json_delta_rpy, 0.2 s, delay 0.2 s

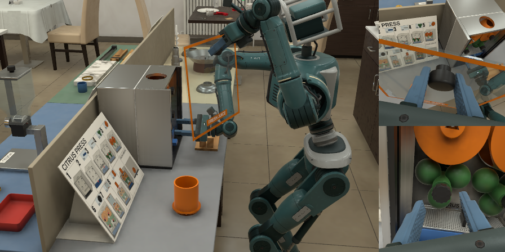R 516 61 911, 100 1 0, 1 -93 37, 51. L 343 388 1324, 66 -36 -67, -48 -88 -1, 35. Base. Camera 251 1732 1685, 12 -90 -41, -99 -13 -1

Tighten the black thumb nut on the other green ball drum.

{"left": {"grip": 0.00}}
